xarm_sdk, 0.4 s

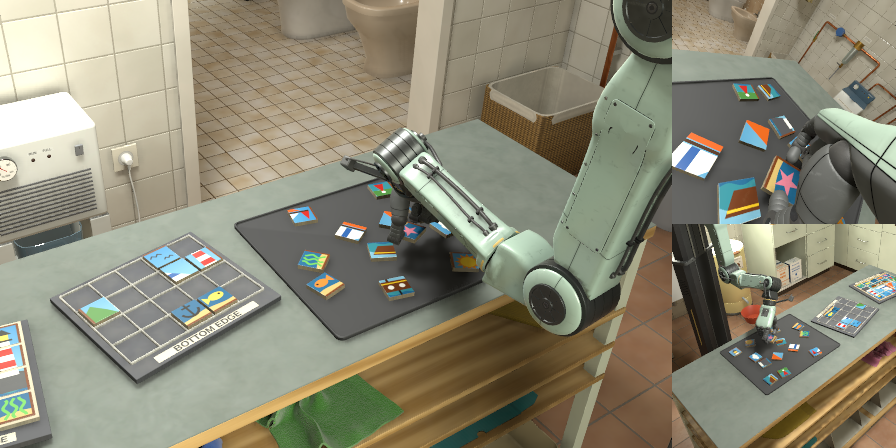R 467 -255 47, 5 -1 -100, -1 -100 1, 25, tips 22 25 129, 22 86 131, 8 52 80, -13 49 72. Base. Camera -22 860 891, 41 -71 -57, -85 -52 4
arm.set_servo_cartesian([467.0, -255.5, 47.5, 179.7, -2.7, -0.3])
arm.set_gripper_position(182)
arm.move_thumb(21.9, 25.4, 129.4)
arm.move_index(22.2, 86.2, 130.5)
arm.move_middle(8.1, 52.2, 80.2)
arm.move_ring(-13.5, 49.2, 71.5)
base.move(0.0, 0.0, 0.0)

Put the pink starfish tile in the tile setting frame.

arm.set_servo_cartesian([491.3, -203.7, 49.1, 179.8, -3.0, 17.0])
arm.set_gripper_position(75)
arm.move_thumb(22.2, 34.5, 127.0)
arm.move_index(23.5, 78.1, 127.9)
arm.move_middle(8.1, 53.2, 76.4)
arm.move_ring(-13.5, 50.4, 68.0)
